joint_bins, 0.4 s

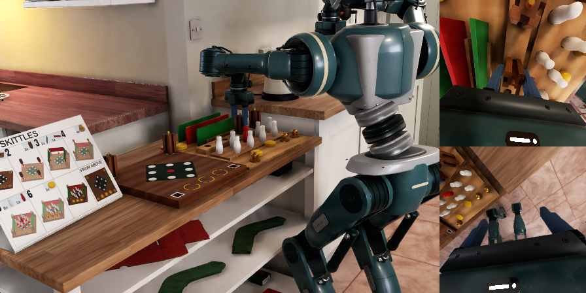R joints 120 41 -93 108 -63 99 -111, 389 -150 1049, 0 0 -100, 0 -100 0, 110. L joints 90 31 -102 79 -88 78 -22, 536 162 806, 0 -1 -100, -94 -33 1, 39. Torso joints 307. Base. Camera -1104 1080 1295, 85 -43 -30, -46 -89 -4

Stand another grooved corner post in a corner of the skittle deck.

128 128 128 128 128 128 128 255 129 128 128 129 128 129 128 50 128 128 128 128
